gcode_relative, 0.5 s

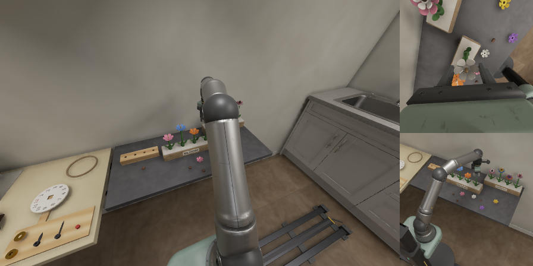R 629 -155 208, 0 0 -100, -87 -50 0, 59. Base. Camera 13 120 665, 73 -27 -63, -35 -94 0

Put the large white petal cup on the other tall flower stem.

G91 G1 X0.3 Y0.8 Z-3.3 A0.0 B0.0 C0.0 S71.7
